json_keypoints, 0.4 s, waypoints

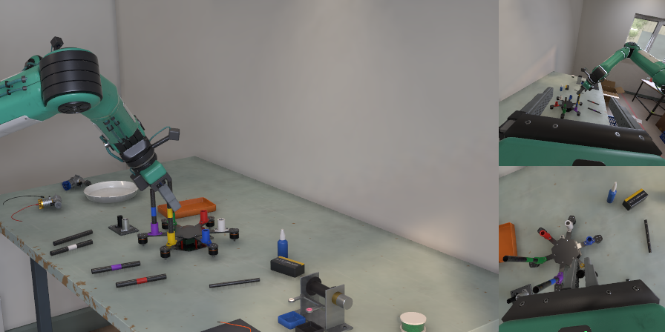R 567 -387 127, 48 -14 -87, -28 -96 0, 11. L 565 17 351, 4 -100 -7, -100 -4 1, 110. Camera -431 -1907 731, 60 75 -28, 77 -63 -3
{"right": {"points": [508.9, -370.2, 230.8, 570.9, -371.8, 126.9, 562.3, -401.7, 126.9]}, "left": {"points": [560.3, 137.0, 359.3, 500.0, 14.8, 351.6, 629.9, 20.0, 349.8]}}

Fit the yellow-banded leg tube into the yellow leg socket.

{"right": {"points": [508.7, -369.7, 219.9, 569.3, -376.7, 116.1, 563.7, -395.9, 116.1]}, "left": {"points": [560.3, 136.6, 359.3, 500.1, 14.4, 351.6, 629.9, 19.5, 349.9]}}
